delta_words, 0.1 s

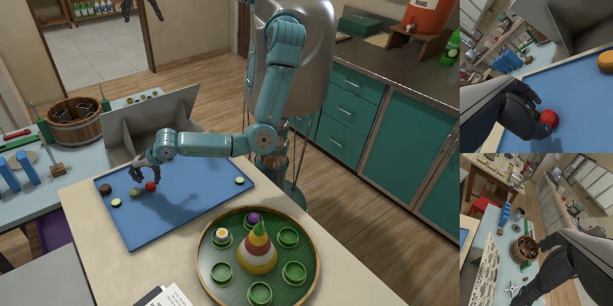R -296 335 1103, 0 100 0, -100 0 -3, 96, tips 15 -12 123, 21 106 124, 4 106 125. L -284 759 747, -1 100 0, 96 1 -28, 43, tips 15 -18 125, 22 -76 126, 4 -76 125. Base. Camera 813, 0 65 76, 100 0 0

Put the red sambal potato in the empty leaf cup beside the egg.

R right 0 L down 18 away 1 close 15t500490500i500509500m500509500
